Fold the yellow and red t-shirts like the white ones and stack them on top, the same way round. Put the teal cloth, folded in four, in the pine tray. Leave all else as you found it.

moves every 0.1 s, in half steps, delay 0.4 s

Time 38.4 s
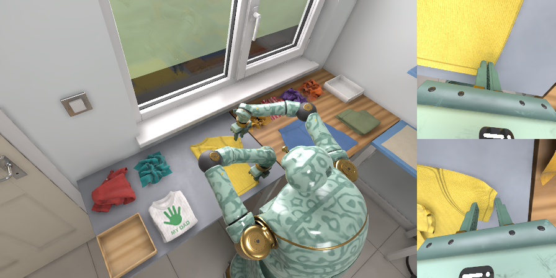C552 R555757450500600500583500556034e624687437 L574762387500600501583500556003e509685363

R496514499
hold
hold
hold
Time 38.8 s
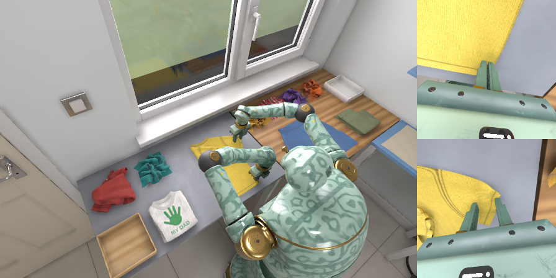C552 R554761450500600500583500556034e623688437 L574762387500600501583500556003e509685363

R499502499
R499504499
R500506500
R500508500
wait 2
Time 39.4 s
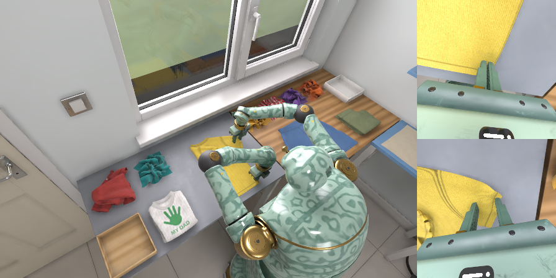C552 R554763450500600500583501556034e622690437 L574762387500600501583500556003e509685363

hold
R500506500500500500496
R499506499
R497506497500500500494
R496506496
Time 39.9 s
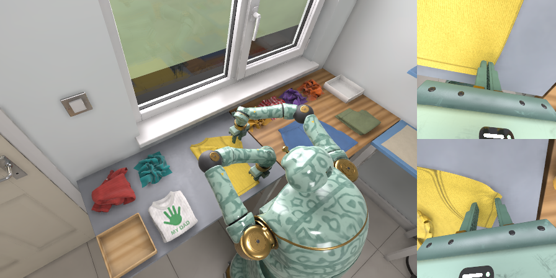C552 R553763450500600500583500556034e622690437 L574762387500600501583500556003e509685363

R496506496500500500497
R496506496
R496506496499500501495
R496506496
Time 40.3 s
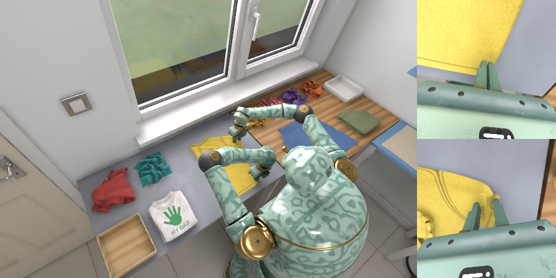C552 R553763450500600500583500556026e622690437 L574762387500600501583500556003e509685363

R497506497499500499496
R496506496
R496506496500500500496
R496506496
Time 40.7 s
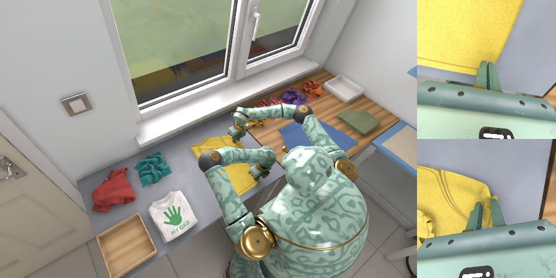C552 R552763449500600500583500556018e621690437 L574762387500600501583500556003e509685363

R496506496499500501497
R496506496
R497506494500500500495
R497508494
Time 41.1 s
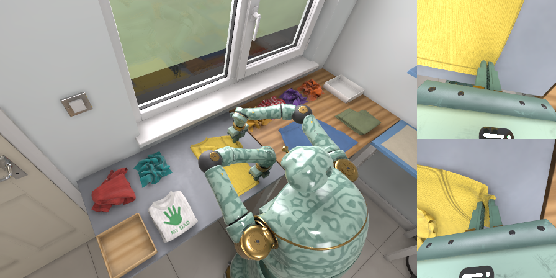C552 R552763449500600500583500556011e620690436 L574762387500600501583500556003e509685363

R496506496
hold
hold
R500508497
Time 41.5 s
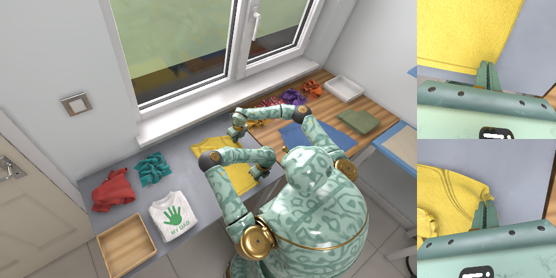C552 R551763448500600500583500556003e620690436 L574762387500600501583500556003e509685363

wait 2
R500498497 L500500497499502499500
R498490496 L500496497
R496480496 L499492499
R494470495 L497488497501500499500
R490466493503500500500 L497484494501500496500
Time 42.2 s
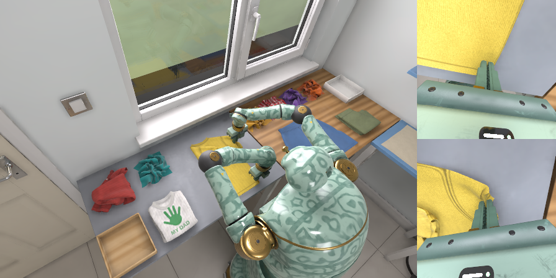C552 R550763448500600500583500555003e619690436 L574762387500600501583500556003e509685363

R485464489 L494484495503500494500
R481464485504500498500 L493484493504500493500
R475464483506500500500 L491482492505500491500
R469466477508500500500 L488482489507500490500
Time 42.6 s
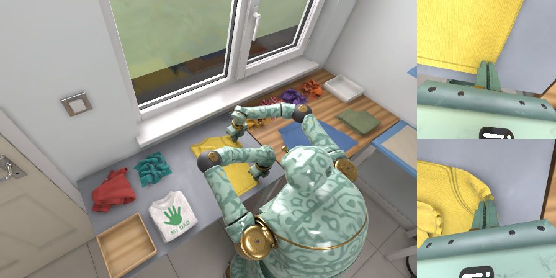C552 R549759447500600500583500556003e619688436 L574760386501600501583499555003e508684362

R463468475508500500500 L485484489508500488500
R456472471508500500500 L482488487508500488500
R453474468511500499500 L481488485508500485500
R450480466511500499500 L479490484509500484500
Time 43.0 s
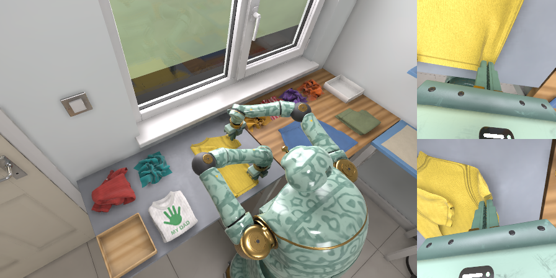C552 R545751444500600504583498555003e616684433 L572757385507600504583492555003e503683359

R444486463513500501500 L478492485510500483500
R444494463513502501500 L478496485509500484500
R444500463513502501500 L479500484509500484500
R447506466510500501500 L479502484509500484500
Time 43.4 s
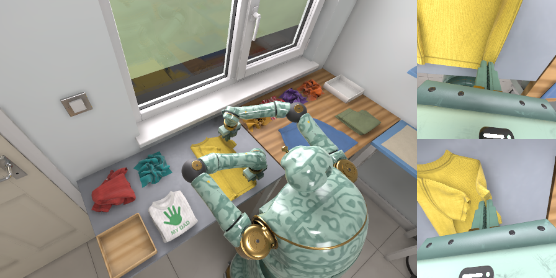C552 R536745438500599511583494555003e608680429 L568754383516598510582481554002e494685352

R450512466510500501500 L481504485509500484500
R455518470510500501500 L482506487509500487500
R460522472510500501500 L484508488509500487500
R468524476508502500500 L487510491508500488500
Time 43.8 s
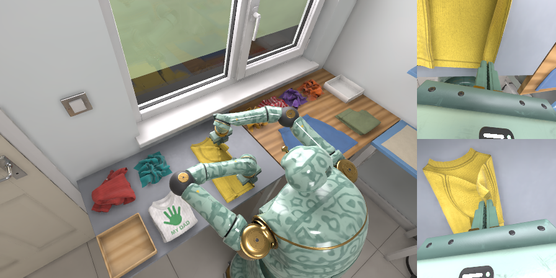C552 R524745430500598519584489553003e596679420 L563753379528594518579467552002e483690342

R472526480507502501500 L490510491505500491500
R478526485506500500500 L493510493504500493500
R484526488504500501500 L494510495503500494500
R490524491 L496510496503500497500
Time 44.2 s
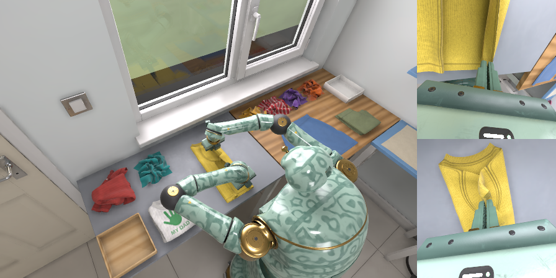C552 R515749424500597526584486552003e587682412 L560755377537590524575456550002e476697332

R493524493 L498510496503500497500
R496520496503500500500 L500508497
R497516497 L499506499
R500508500 L500504500
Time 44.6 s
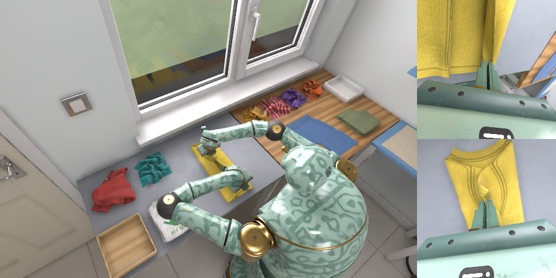C552 R510754421500596529584484551003e581687406 L558757376541587526573451548002e473702325

hold
hold
hold
R503494500497500503510 L501496499495500509510
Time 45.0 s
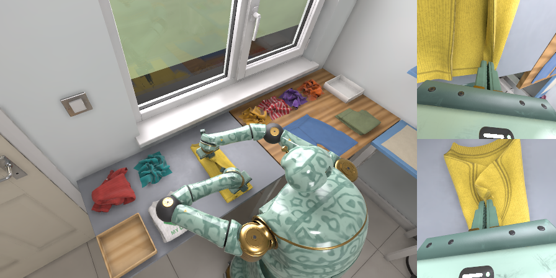C552 R509758420500595531584483551003e580690405 L557759376542587527572450548002e472705323

R506492503496498507515 L503492500490500517516
R506496505493496510500 L501494501484500526500
R503500503491496513500 L499500499483500531500
R496504496489496515500 L494504495480500534500
R490504491491496516500 L493506493480500534500
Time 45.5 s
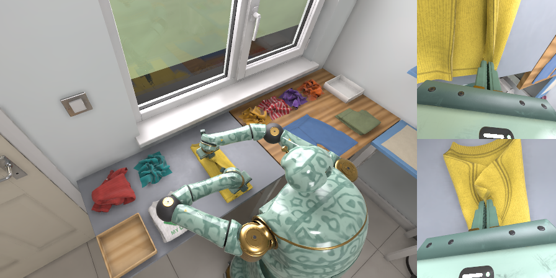C552 R509758420500595530584484551013e580690406 L557759375540588526573452549002e473704325

R481504485 L487506491480500531500
R477504484 L481504488483500528500
R471502479499500501500 L478502485487500520500e525476520
R469500477 L477502484491500513500e507490504
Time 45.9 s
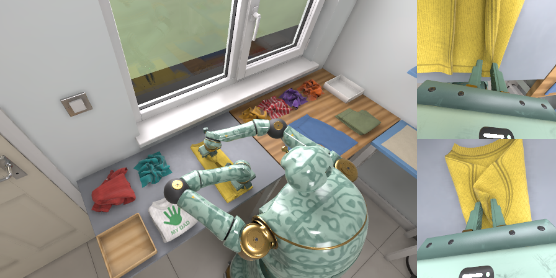C552 R510758421491597524584495554018e585689412 L557759375522597515580474553018e480693338

R469500477 L477500484e489498488
R469500477 L478498483
R472494480 L481494485
R477486484500498500500 L483488490500500500503
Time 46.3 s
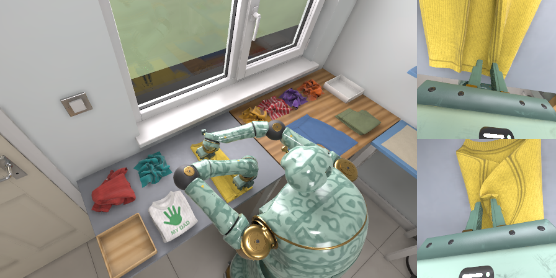C552 R505759418486597521583500555018e583692410 L554760373503600502583497555018e488684346

R488472492494498497500 L487474496
R506458503490500493532 L489462503500500500532
R532450527484500491500 L488454516
R557452547480500487540 L487454529500500500540
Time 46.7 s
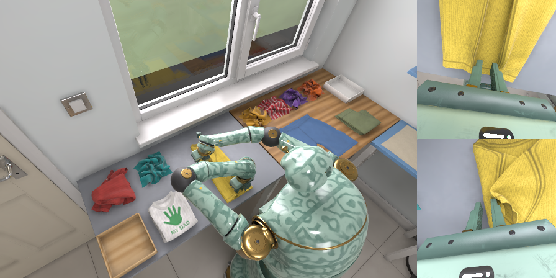C552 R499759413486597521584500555018e578694403 L549760370500600500583500555018e485684342

R569464560477500484539 L486462536
R566480555477500484500 L486472533
R543490536484500491500 L491484522
R518498513493500496500
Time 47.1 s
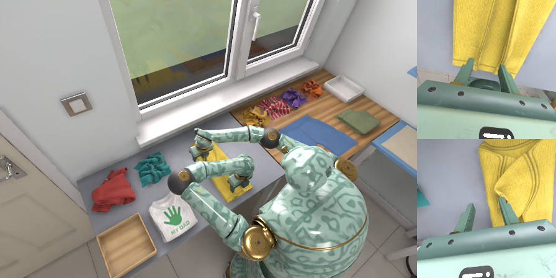C552 R500752414490598515583500556050e577691401 L546753370501600500583499555050e483679338

hold
hold
hold
hold
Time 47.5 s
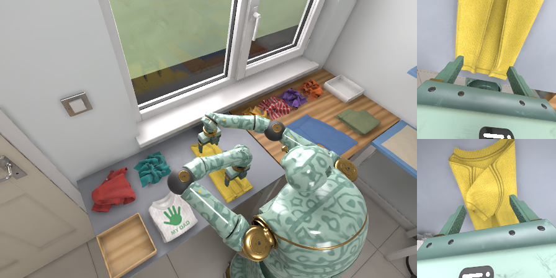C552 R511747425499600500583501556089e582689408 L543747377501600500583499555089e484676337

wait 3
R501514499 L499516504
R503530500 L493532510500500503500
R501546501 L490546517
R501554501503500500500 L487552520
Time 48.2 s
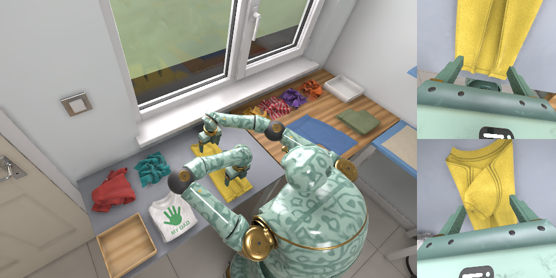C552 R512747425500600499583500555089e582689408 L543747377501600500583500555089e484676338

R501550499 L488550519
R503538500 L489540515e496538507
R501522501 L496522507
hold
